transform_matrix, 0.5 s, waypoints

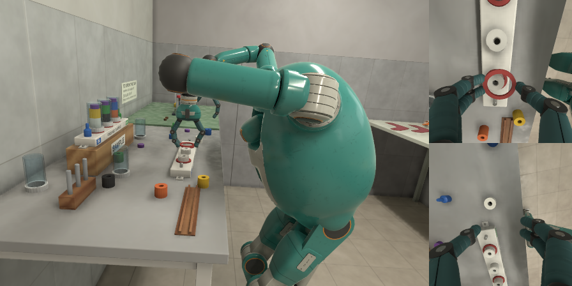R 300 -419 153, -1 0 -100, -99 16 0, 68, tips 0 -43 146, 12 42 147, -12 41 147. L 370 -108 96, -1 0 -100, -100 4 1, 49, tips 0 33 145, 12 -33 146, -12 -33 146. Base. Camera 329 873 386, -6 -96 -28, -100 4 7
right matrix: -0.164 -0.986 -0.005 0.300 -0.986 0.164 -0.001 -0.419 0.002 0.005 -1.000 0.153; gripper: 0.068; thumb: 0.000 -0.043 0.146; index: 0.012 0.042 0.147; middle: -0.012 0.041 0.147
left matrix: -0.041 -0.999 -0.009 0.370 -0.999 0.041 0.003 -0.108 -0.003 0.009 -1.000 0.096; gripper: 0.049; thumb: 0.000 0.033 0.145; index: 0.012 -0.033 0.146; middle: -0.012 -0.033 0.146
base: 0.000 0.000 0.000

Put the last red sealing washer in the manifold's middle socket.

right matrix: -0.164 -0.986 -0.005 0.300 -0.986 0.164 0.000 -0.419 0.001 0.005 -1.000 0.153; middle: -0.012 0.042 0.147
left matrix: -0.041 -0.999 -0.003 0.376 -0.999 0.041 -0.003 -0.180 0.003 0.003 -1.000 0.074; gripper: 0.035; thumb: 0.000 0.024 0.144; index: 0.012 -0.026 0.145; middle: -0.012 -0.026 0.145
